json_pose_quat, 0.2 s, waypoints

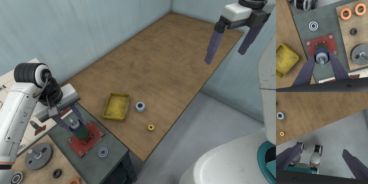R 410 -161 316, 0 0 -100, 0 -100 0, 128. L 432 427 151, 0 0 -100, -39 92 0, 46. Base. Camera 95 249 658, 61 -16 -78, -31 -95 -6
{"right": {"position": [0.410, -0.161, 0.316], "rotation": [0.001, -1.000, 0.000, 0.000], "gripper": 0.128}, "left": {"position": [0.432, 0.427, 0.151], "rotation": [0.002, 0.198, -0.980, -0.002], "gripper": 0.046}, "base": [0.000, 0.000, 0.000]}

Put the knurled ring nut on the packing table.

{"left": {"position": [0.432, 0.427, 0.152], "rotation": [0.002, -0.030, -1.000, -0.002]}}
